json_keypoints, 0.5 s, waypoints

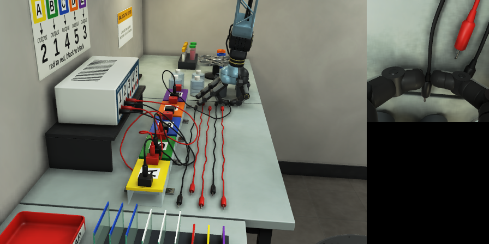R 679 -174 4, 13 -5 -99, 86 50 9, 6, tips 0 -16 157, 30 125 157, 0 13 160, -30 125 157. Base. Camera 214 1235 550, 39 -83 -39, -90 -44 2
{"arm": {"points": [663.4, -167.5, 122.8, 667.7, -180.0, 2.9, 690.0, -167.2, 5.1], "thumb": [0.0, -15.8, 157.0], "index": [30.3, 125.0, 156.7], "middle": [0.0, 13.3, 160.2], "ring": [-30.3, 125.1, 156.6]}, "base": [0.0, 0.0, 0.000]}

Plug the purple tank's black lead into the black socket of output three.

{"arm": {"points": [663.9, -166.9, 122.1, 670.8, -177.9, 2.4, 688.0, -167.8, 4.1], "thumb": [0.0, -1.1, 147.5], "index": [30.3, 118.0, 162.7], "middle": [0.0, -14.0, 142.5], "ring": [-30.3, 118.0, 162.7]}}
